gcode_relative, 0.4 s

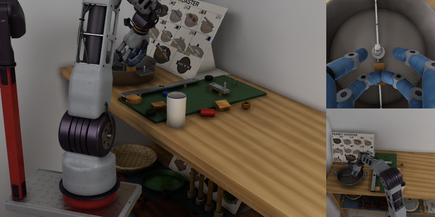R 876 66 71, 30 38 -87, 82 -57 3, 34, tips 18 -25 146, 18 25 147, -18 6 142, -18 -5 141. Camera -901 -531 656, 89 23 -38, 26 -97 2

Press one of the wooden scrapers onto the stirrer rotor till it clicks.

G91 G1 X-1.1 Y-0.7 Z8.4 A0.0 B0.0 C0.0 S34.4
M100 (middle) 0.0 4.6 5.5
M100 (ring) 0.0 -2.4 3.6
